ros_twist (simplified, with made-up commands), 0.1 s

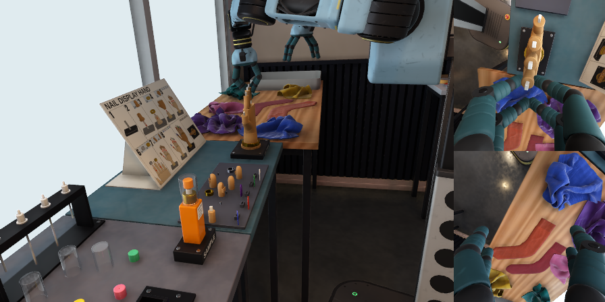R 462 -402 1117, 0 0 -100, 67 74 0, 112, tips 19 -66 131, 19 66 131, -19 66 131, -19 -66 131. L 515 -31 1057, -8 -2 -100, 91 41 -9, 10, tips 18 11 129, 19 -15 131, -19 -5 127, -19 5 127. Base. Camera -27 976 1275, 51 -78 -36, -85 -52 -7

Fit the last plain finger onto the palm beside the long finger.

right_twist: {linear: {x: 0.000, y: 0.000, z: 0.000}, angular: {x: 0.00, y: 0.00, z: 0.00}}
right_gripper: {position: 0.112}
right_thumb: {thumb_x: 0.000, thumb_y: 0.000, thumb_z: 0.000}
right_index: {index_x: 0.000, index_y: 0.000, index_z: 0.000}
right_middle: {middle_x: 0.000, middle_y: 0.000, middle_z: 0.000}
right_ring: {ring_x: 0.000, ring_y: 0.000, ring_z: 0.000}
left_twist: {linear: {x: -0.002, y: 0.007, z: 0.002}, angular: {x: 0.00, y: 0.00, z: 0.00}}
left_gripper: {position: 0.000}
left_thumb: {thumb_x: 0.000, thumb_y: 0.000, thumb_z: 0.000}
left_index: {index_x: 0.000, index_y: 0.000, index_z: 0.000}
left_middle: {middle_x: 0.000, middle_y: 0.000, middle_z: 0.000}
left_ring: {ring_x: 0.000, ring_y: 0.000, ring_z: 0.000}
cmd_vel: {linear: {x: 0.000, y: 0.000}, angular: {z: 0.00}}
